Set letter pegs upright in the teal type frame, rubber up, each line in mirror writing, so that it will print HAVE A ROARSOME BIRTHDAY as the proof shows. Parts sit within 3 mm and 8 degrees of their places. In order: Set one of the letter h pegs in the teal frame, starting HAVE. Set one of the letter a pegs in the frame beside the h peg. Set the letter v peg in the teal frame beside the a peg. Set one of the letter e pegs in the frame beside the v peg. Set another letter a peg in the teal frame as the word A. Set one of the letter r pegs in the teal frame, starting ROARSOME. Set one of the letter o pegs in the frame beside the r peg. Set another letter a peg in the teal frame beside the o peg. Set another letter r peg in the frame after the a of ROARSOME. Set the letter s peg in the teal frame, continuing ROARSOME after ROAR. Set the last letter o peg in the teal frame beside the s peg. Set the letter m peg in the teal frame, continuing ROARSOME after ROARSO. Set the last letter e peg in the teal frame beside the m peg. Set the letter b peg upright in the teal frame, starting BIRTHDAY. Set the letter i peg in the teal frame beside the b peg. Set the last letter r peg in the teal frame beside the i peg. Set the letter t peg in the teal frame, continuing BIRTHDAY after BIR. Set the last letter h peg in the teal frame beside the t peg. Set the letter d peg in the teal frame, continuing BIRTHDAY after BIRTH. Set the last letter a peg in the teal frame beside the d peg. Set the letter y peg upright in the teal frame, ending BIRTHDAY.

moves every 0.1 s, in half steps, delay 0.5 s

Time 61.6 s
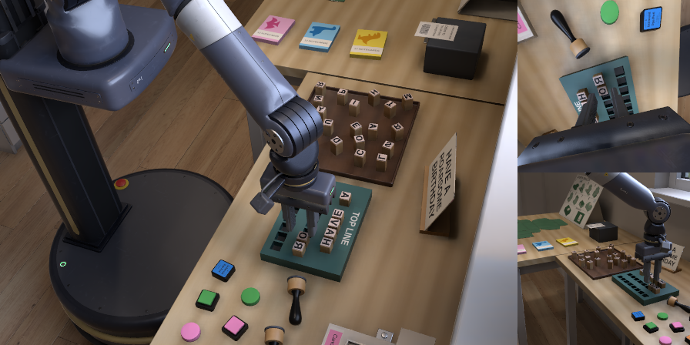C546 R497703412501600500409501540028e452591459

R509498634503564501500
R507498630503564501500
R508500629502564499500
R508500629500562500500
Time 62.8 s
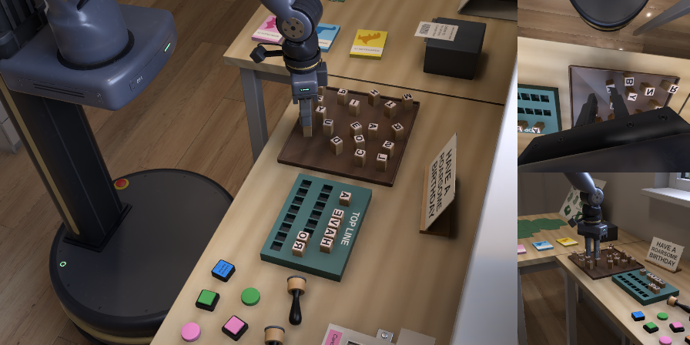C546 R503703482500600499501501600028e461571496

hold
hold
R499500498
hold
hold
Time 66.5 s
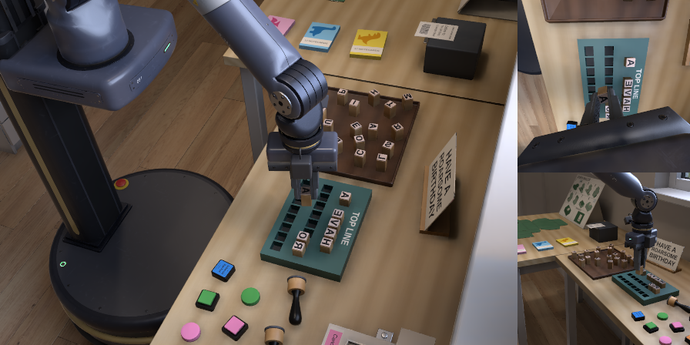C546 R500698423500600501598500482017e453584466

hold
hold
hold
hold
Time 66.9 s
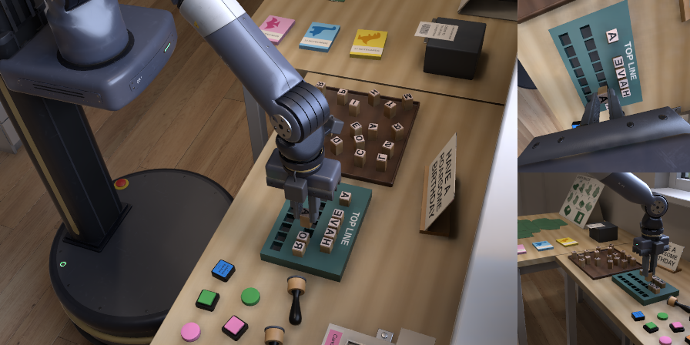C546 R499701416500600500592500462017e453589462

hold
R499498503
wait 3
R498506501
R497516499
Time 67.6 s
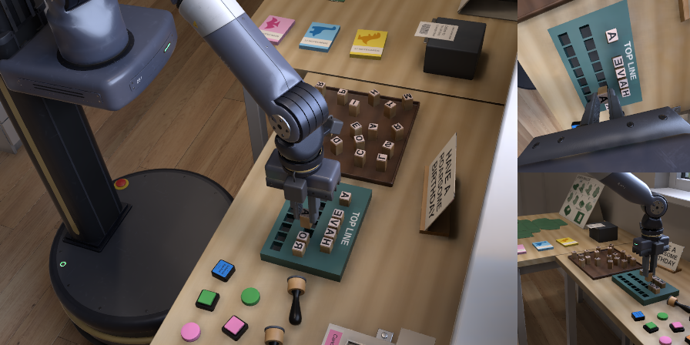C546 R499701416500600500592500462017e453588462

R497522499
R498524501
R498520501
R498514501
R498512501
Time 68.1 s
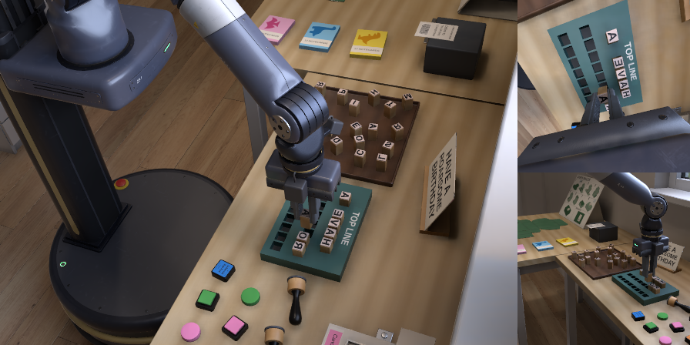C546 R500702416500600500592500462017e453589462

R498512501
R498512501
R498508501
R498504501
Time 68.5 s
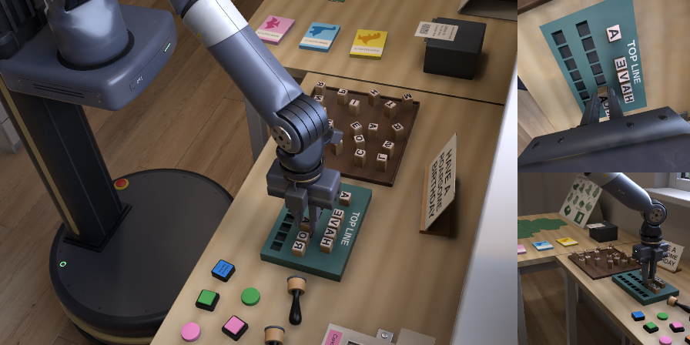C546 R499707416500600500592500462017e454592461

hold
hold
hold
R498498501500500500511
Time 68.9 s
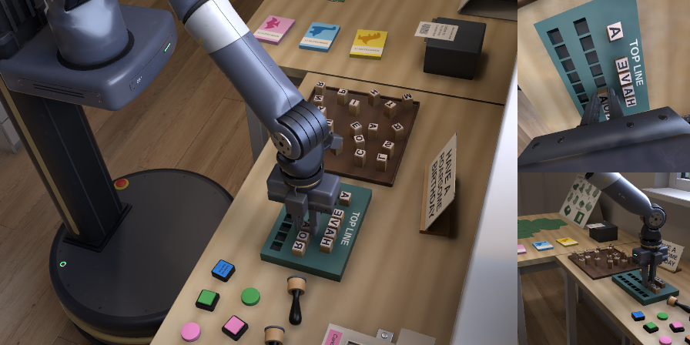C546 R499710416500600500592500462017e455594460

hold
hold
hold
R498492501
R498482501
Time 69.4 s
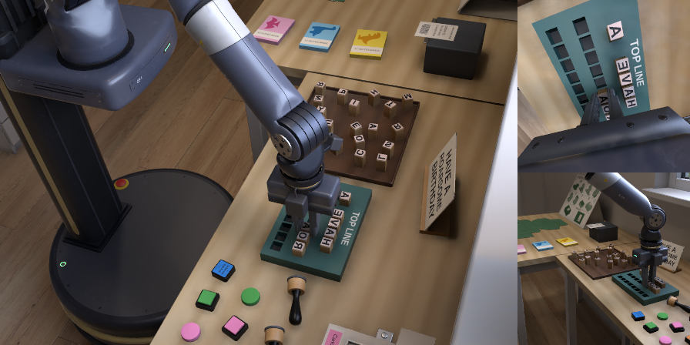C546 R499710416500600500592500462017e455594460

R499466503
R504454507500502500500
R516456523500508500500
R533474545500516500500
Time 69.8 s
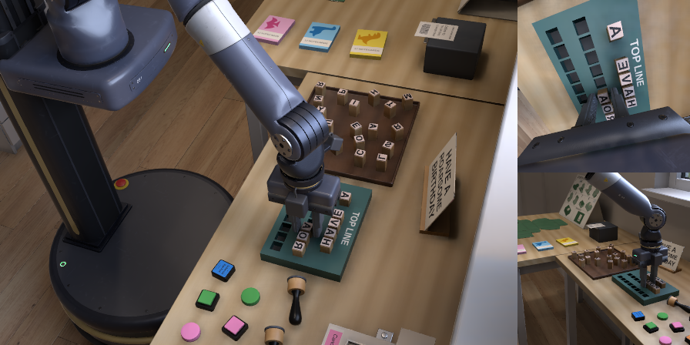C546 R499710416500600500592500462028e455594460

R554492568500524500500
R571498590502532499500
R582498605502536499500
R586498612500540500500
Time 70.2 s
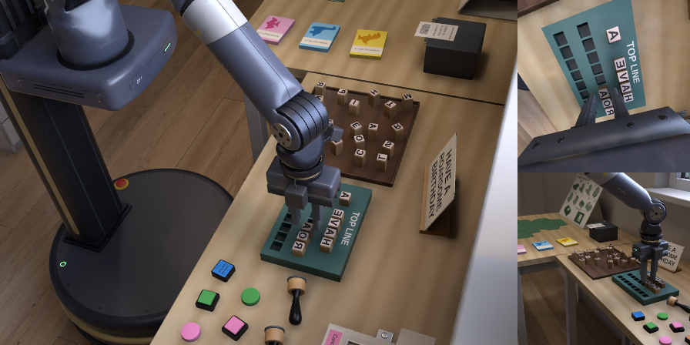C546 R500704416500600500592500461028e454590462

R585498610500540500500
R585498610502540499500
R583498607502538499500
R581500603502538499500
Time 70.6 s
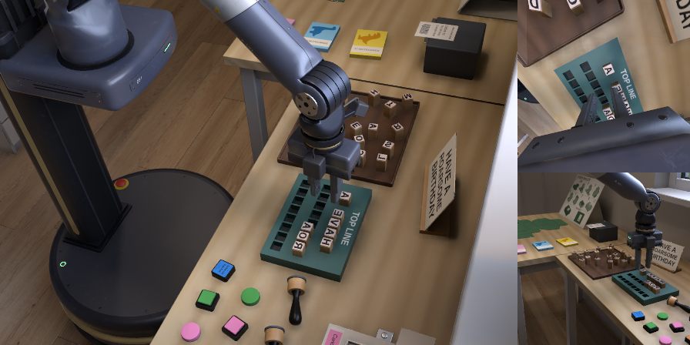C546 R511701430500600500584500446028e459588470

R571504590502534499500
R555512570500526500500
R535516549500518500500
R516518523
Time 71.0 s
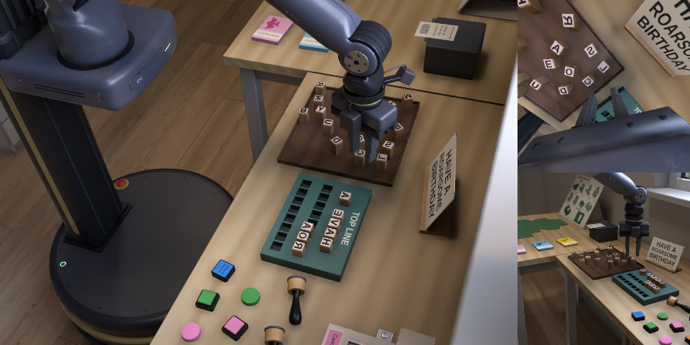C546 R530701454500600500565500424028e469590483

R506512506
R500506500
hold
hold
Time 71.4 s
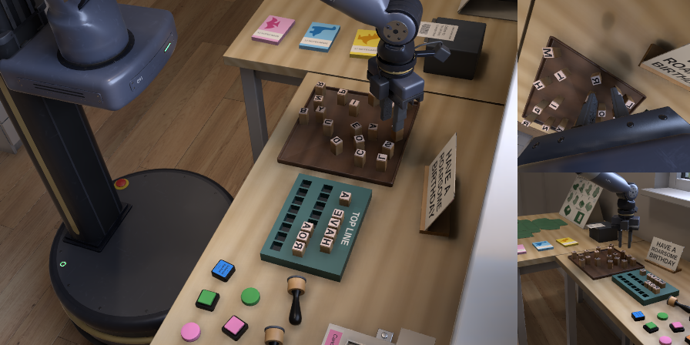C546 R546702473500600500544500410028e477598494

hold
hold
hold
R496498498
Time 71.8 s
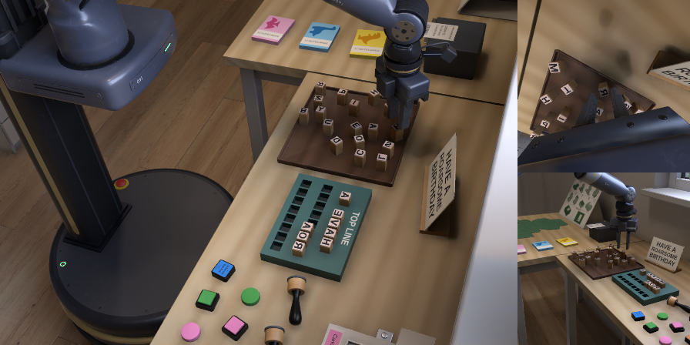C546 R548705476500600500541500409028e479601496

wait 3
R499506498
R499514498
R497520499
R498522501
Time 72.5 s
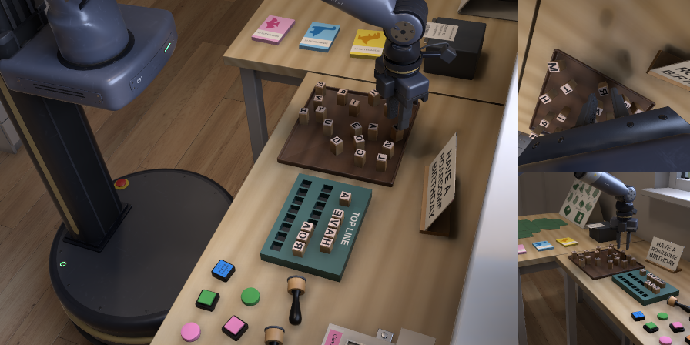C546 R548705476500600500541500409028e479601496

R498518501
R500512500500502500472
R499506498
R497502499
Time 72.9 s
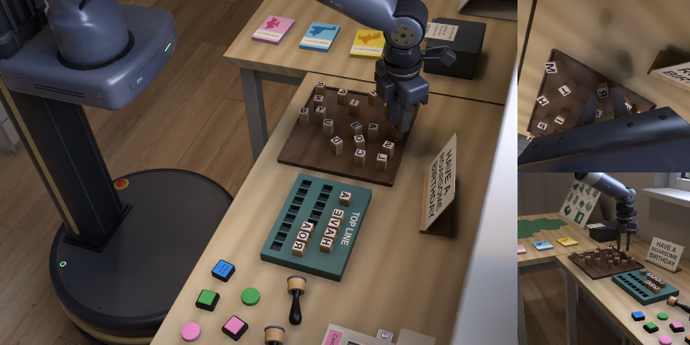C546 R548707476500600500541500409028e479602495

hold
R497498499
R497488499
R497474499
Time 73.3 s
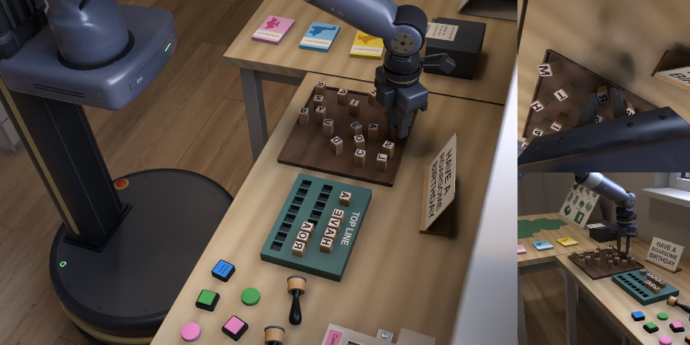C546 R548711476500600500540500409021e480605495

R496450498499498498500
R493434492500496500500
R480442477500490500500
R461464458500484500500
R443484434500476500500
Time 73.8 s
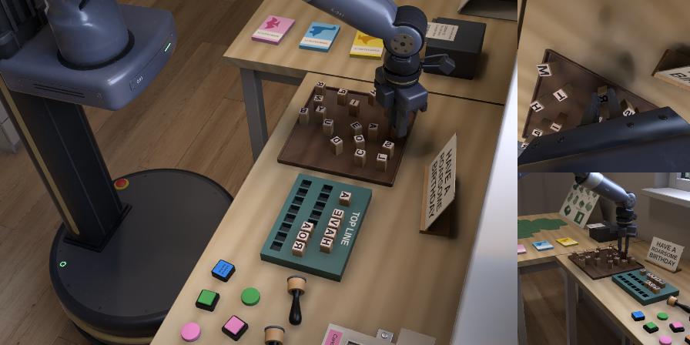C546 R548711476500600500540500409017e480605495

R427494415500468500500
R420498406500462500500
R419498404500462500500
R417500400500462500500
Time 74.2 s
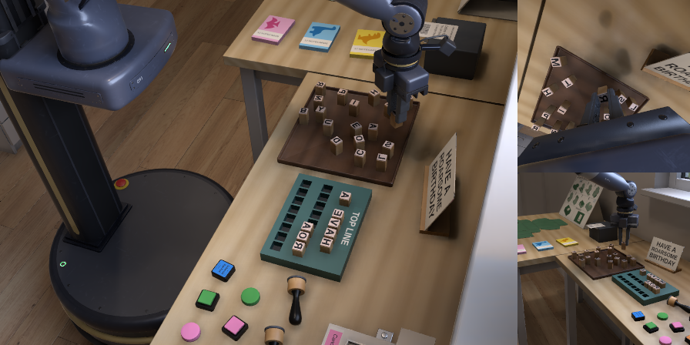C546 R546699473500600499544499410017e477596495

R419498404498462501500
R416500403498460501500
R421500407498462501500
R429506418500468500500
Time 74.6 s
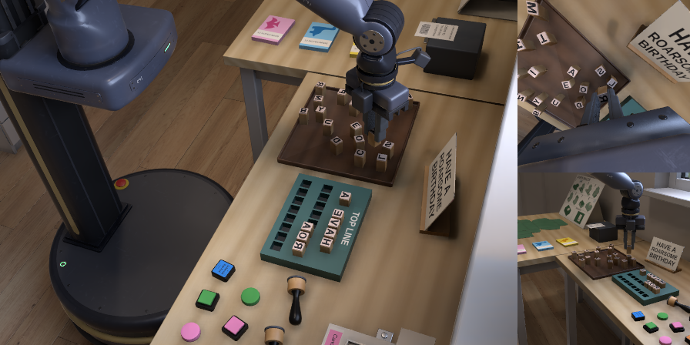C546 R532697457500600500563500422017e470589486

R445510437500474500500
R465512460498484501500
R481512479498492501500
R494508494
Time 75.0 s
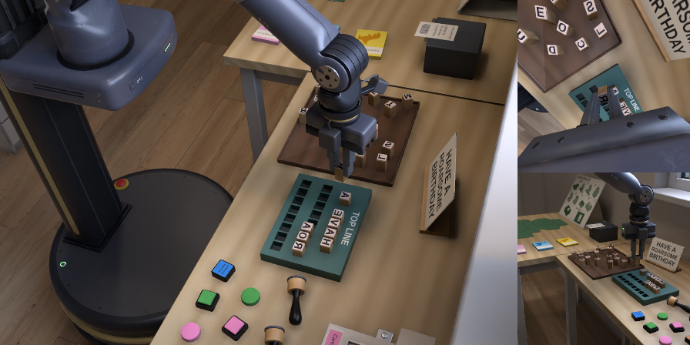C546 R514698436500600500582500443017e461585474

R497502499
hold
hold
hold
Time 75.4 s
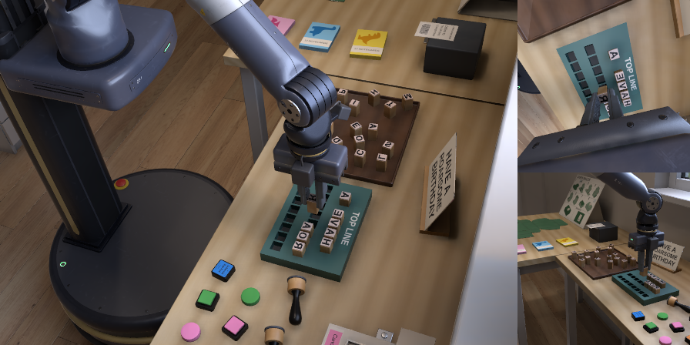C546 R502700422500600500592500460017e455586465

hold
hold
R499498503
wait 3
R498508501
R497516499
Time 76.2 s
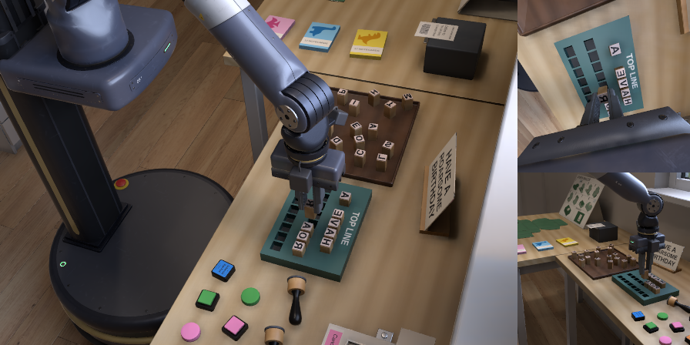C546 R502701421500600500592500461017e455587465

R496522500
R497522499
R498520501
R498516501
R498512501
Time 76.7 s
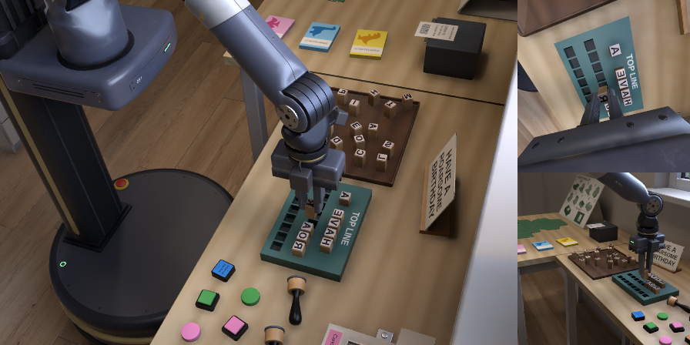C546 R502701421500600500592500461017e455587465

R498512501
R498512501
R498508501
R498504501
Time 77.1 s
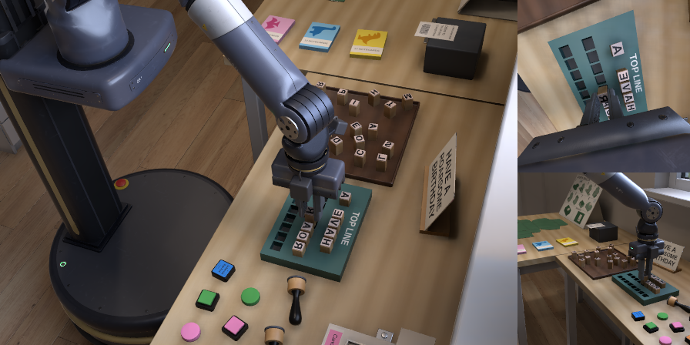C546 R502707421500600500592500461017e456591463

hold
hold
R498500501500500500510
hold
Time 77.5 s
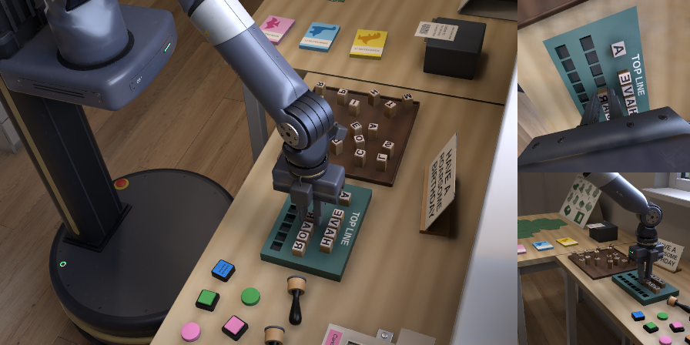C546 R502710421500600500592500461017e457592463

hold
hold
R498494501
R498486501
R498474501
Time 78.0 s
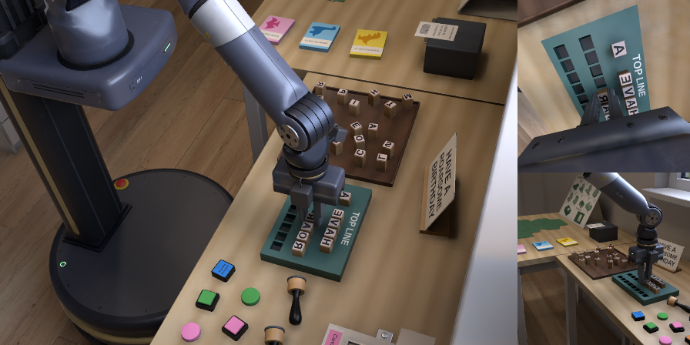C546 R502710421500600500592500461017e457593463

R502460503500496500500
R509452511500490500500
R524466530500474500500
R544484551500454500500
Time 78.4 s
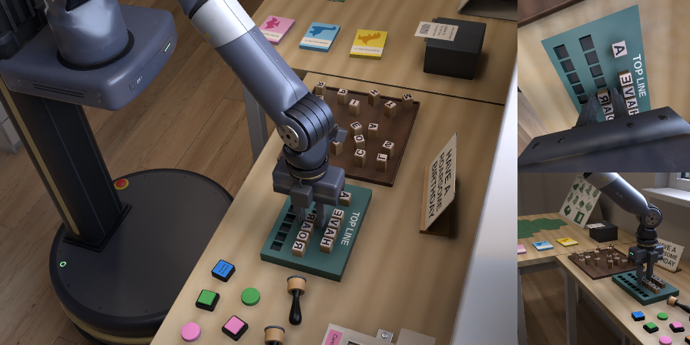C546 R501710421500600500592500461027e457593463

R566496573500434500500
R582498589499420498500
R585498594499414498500
R587498598500410500500
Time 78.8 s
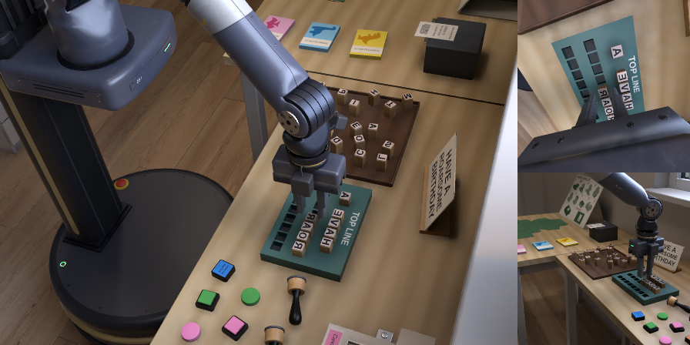C546 R502703422500600500593500464027e456588465

R585498594500414500500
R580502590500420500500
R566506573500434500500
R547514553502450499500
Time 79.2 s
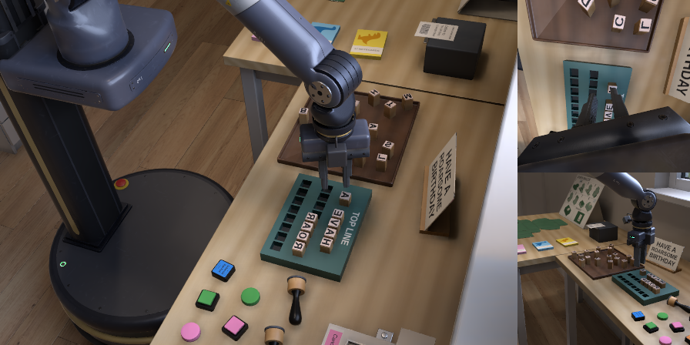C546 R516701436500600500600500509027e462588473

R526518529501470497500
R509516511
R499510503500498500500
hold
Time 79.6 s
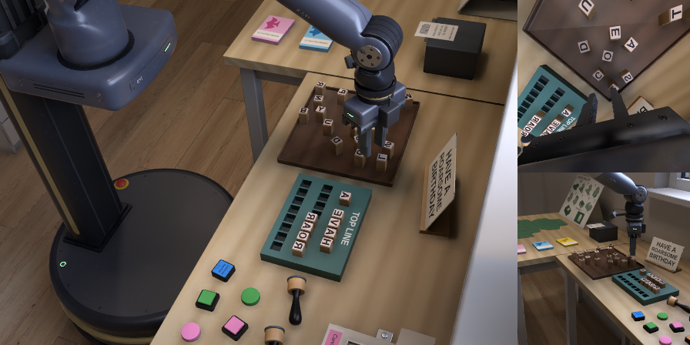C546 R535701456500600499574501567027e472593485

hold
R500498500
hold
hold
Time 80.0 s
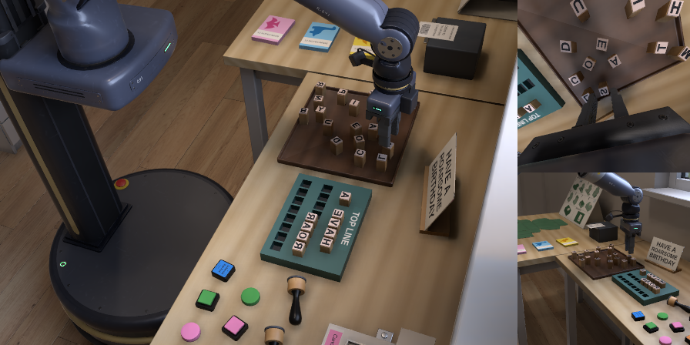C546 R542705464500600500555500583027e476598489

R497498499
hold
R496498498
hold
hold
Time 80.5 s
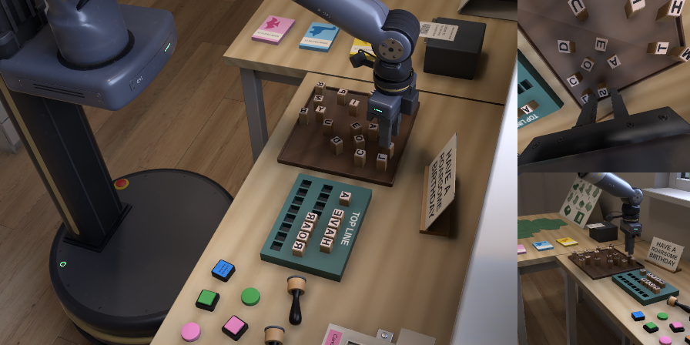C546 R542705464500600500555500584027e476599489

hold
R497506499
R497512499
R499520498
R500522500
R498518501
R498512501500500500473
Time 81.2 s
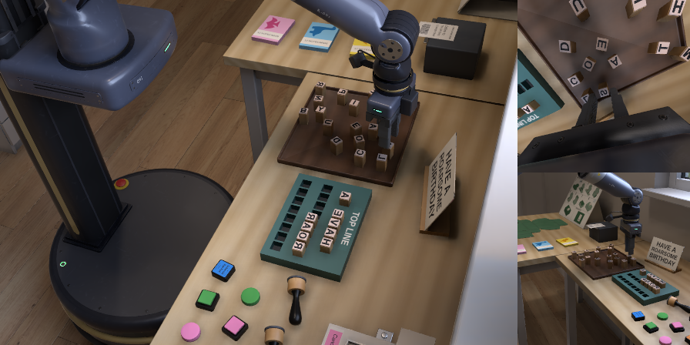C546 R542705464500600500555500584027e476599489

hold
hold
hold
hold
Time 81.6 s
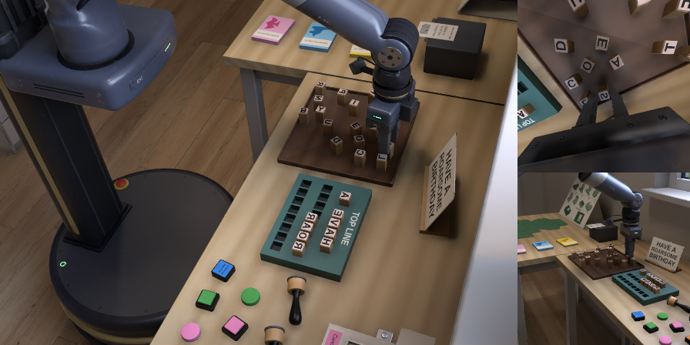C546 R542710464500600500555500584027e477602488

R497488499
R497474499
R496450498
R493436495500506500500
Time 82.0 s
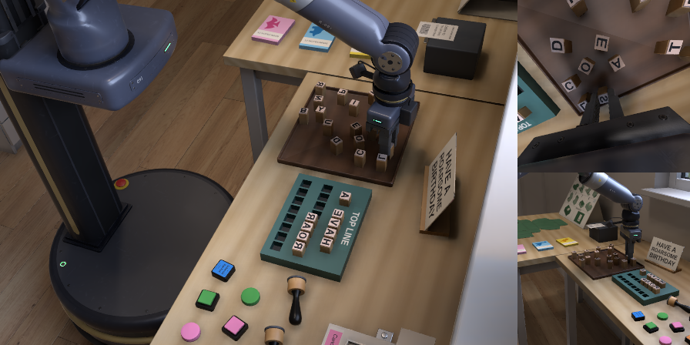C546 R542711464500600500555500584017e477603488

R479444480502522499500
R462466462502538499500
R442482441500558500500
R428494428500574500500
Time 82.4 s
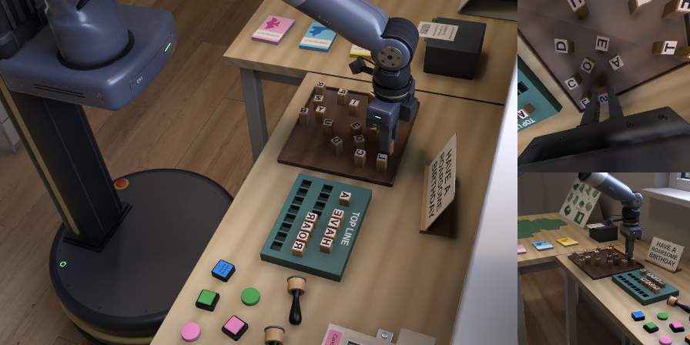C546 R541708464500600500555500584017e477601489

R418498418500584500500
R416498419501584502500
R418498418501586502500
R420502422500584500500
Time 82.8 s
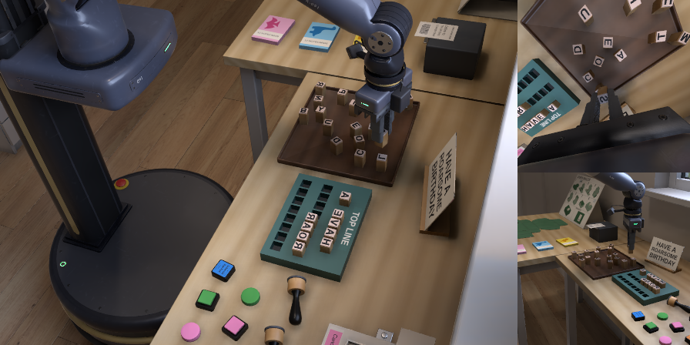C546 R536698458501600500571499571017e472593487

R430506432498572501500
R443510445498558501500
R463514464500538500500
R478512483500520500500
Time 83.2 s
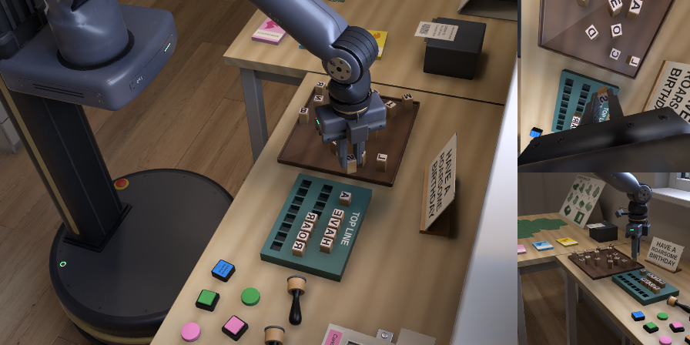C546 R519697441500600501599500516017e464586478

R493506495
hold
hold
hold
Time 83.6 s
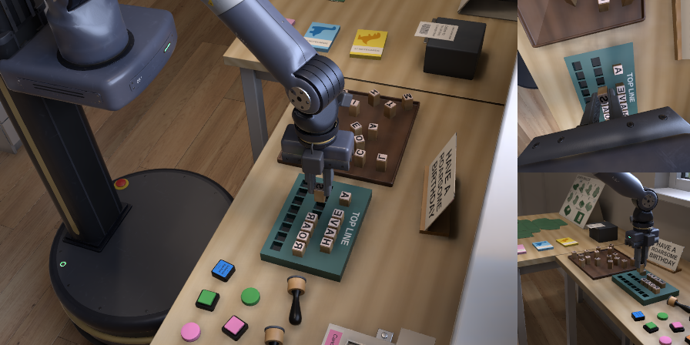C546 R505699427500600500594500467017e457585469

hold
hold
R499498503
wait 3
R498508501
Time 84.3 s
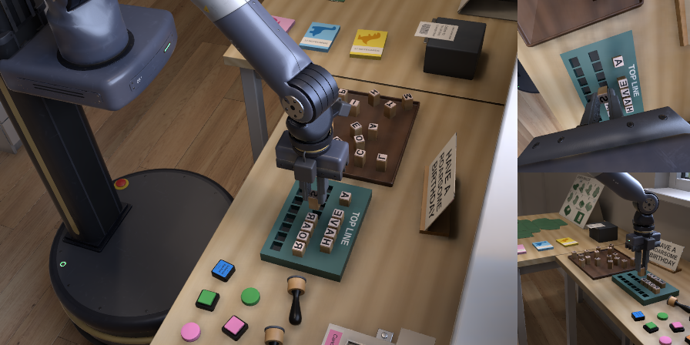C546 R504701426500600500593500462017e456586467

R498518501500502500500
R498524501
R498524501
R497520499
R497514499
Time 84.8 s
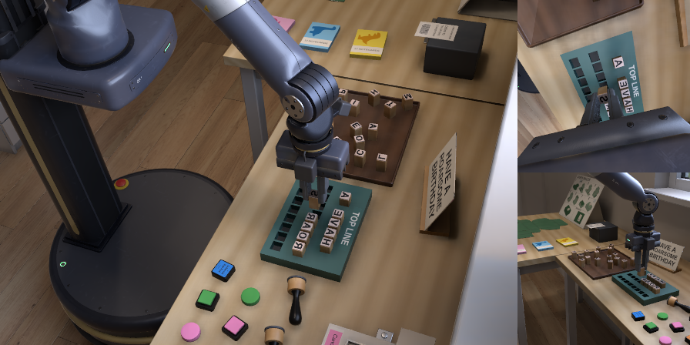C546 R504701426500600500593500462017e456586467

R498512501
R498512501
R498512501
R498508501
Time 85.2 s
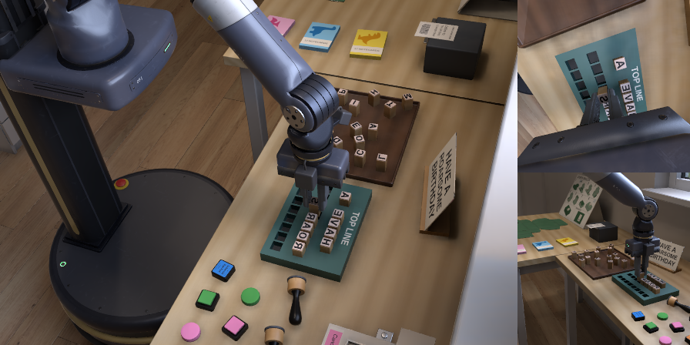C546 R504706426500600500592500461017e457589466

R498504501
hold
hold
R498500501500500500511
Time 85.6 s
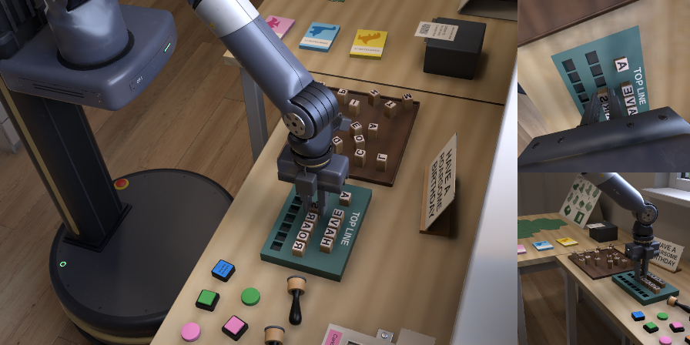C546 R504709426500600500592500461017e458591466

hold
hold
hold
R498492501
R498480501
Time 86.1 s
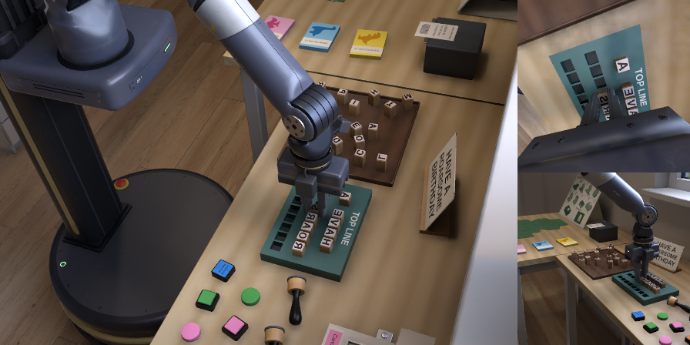C546 R504710426500600500592500461017e458592465

R499466503
R501452506499498498500
R509456520500492500500
R520474539500484500500
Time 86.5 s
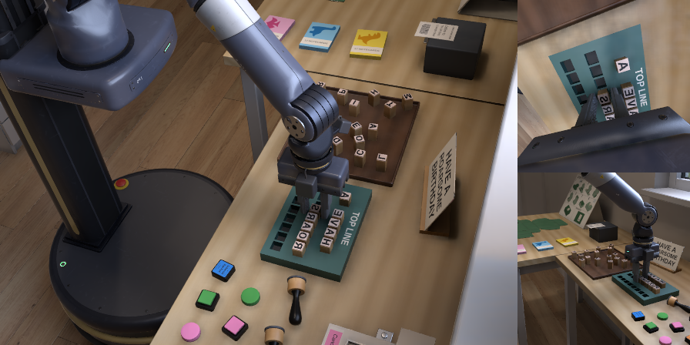C546 R504710426500600500592500461028e459592465

R534490561500478500500
R543496582500472500500
R551498595500466500500
R553500599500464500500
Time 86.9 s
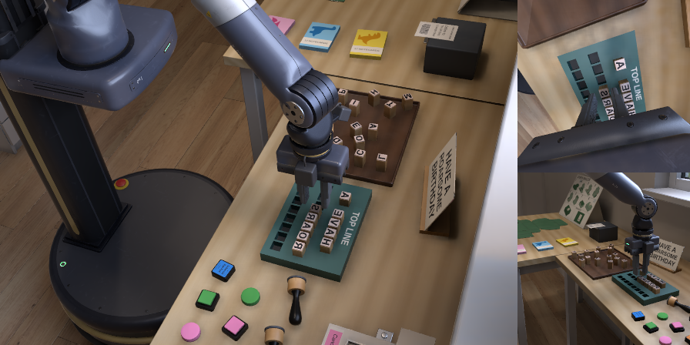C546 R504703427500600500593500463028e457587467

R552500597502466499500
R550500594502468499500
R544502583500470500500
R533510564500476500500
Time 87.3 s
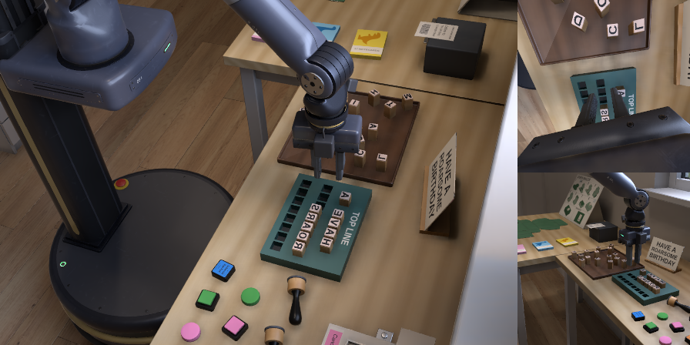C546 R512701442500600500598500480028e460584475

R521516541502484499500
R509518520
R501514506
hold
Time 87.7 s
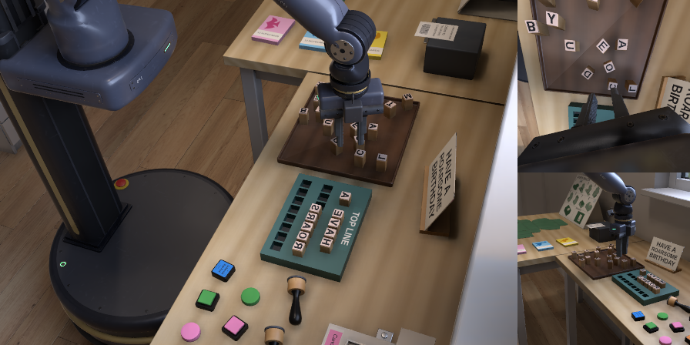C546 R524701462500600500600500506028e467584486

R500500500
hold
hold
hold
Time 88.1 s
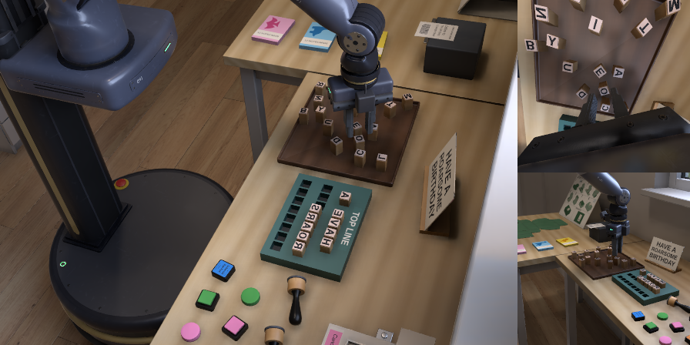C546 R528705470500600500599500516028e471587491

hold
R497500499
hold
hold
R499498498
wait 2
R497506499
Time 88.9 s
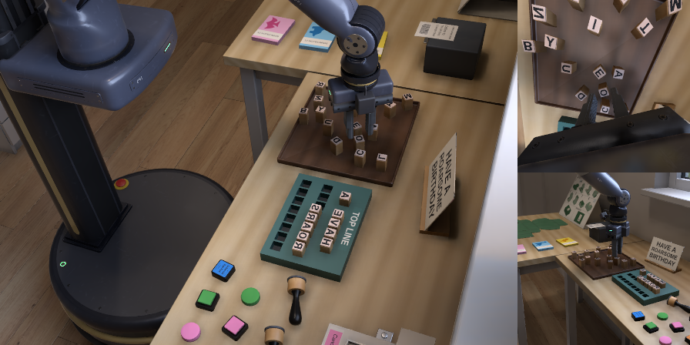C546 R528705470500600500599500515028e471588491

R497512499
R498520501
R498522501
R498518501
R497512499500500500472
R499506498
hold
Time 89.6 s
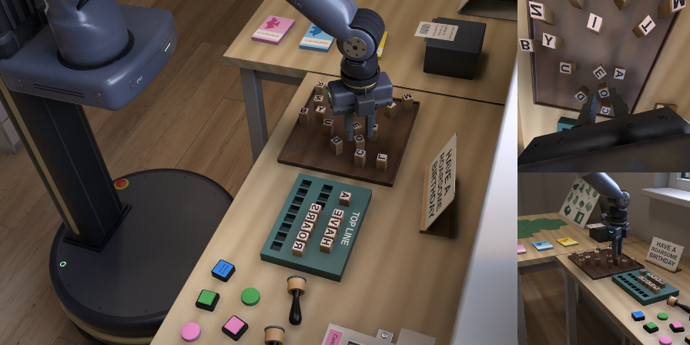C546 R528707469500600500599500515028e472589491

hold
hold
hold
hold
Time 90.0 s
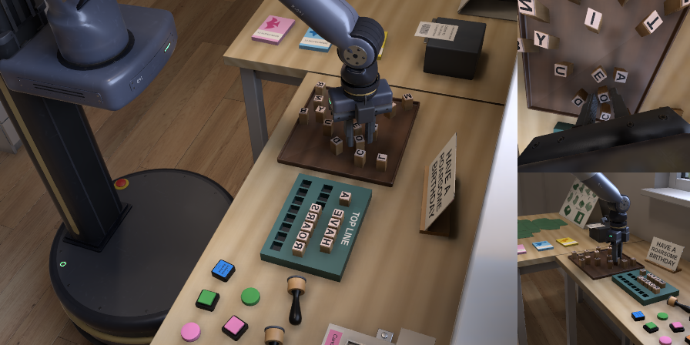C546 R528711470500600500599500515028e473591490

R498498501
R498496501
R498488501
R497476499
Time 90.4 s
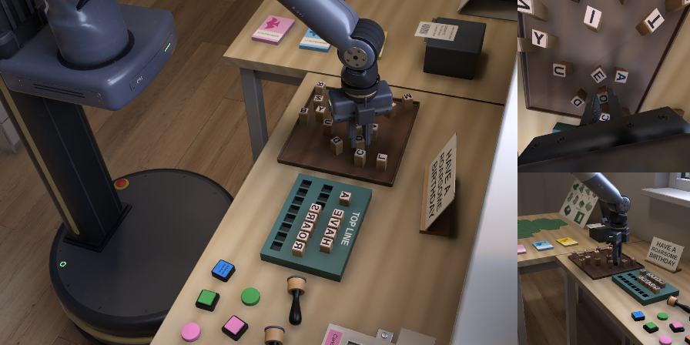C546 R528711469500600500599500515017e473592490

R496452498
R493434492500502500500
R482444473500510500500
R469464451500520500500
R456484424500530500500
